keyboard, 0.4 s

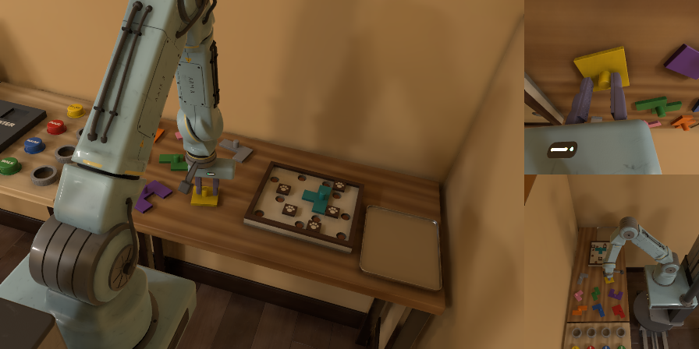R -93 700 756, -1 100 1, -100 -1 4, 28. Base. Camera 726, 5 65 76, 100 -7 0

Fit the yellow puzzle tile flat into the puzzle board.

> x18
